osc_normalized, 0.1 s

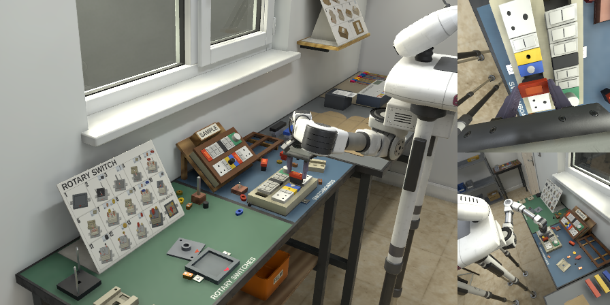R 547 10 98, 0 0 -100, 100 -7 0, 54. Base. Camera -41 1643 971, 44 -80 -42, -87 -49 3

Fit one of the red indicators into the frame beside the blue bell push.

[0.000, 0.001, -0.025, 0.000, 0.000, 0.000, 0.20, 0.000, 0.000, 0.000]
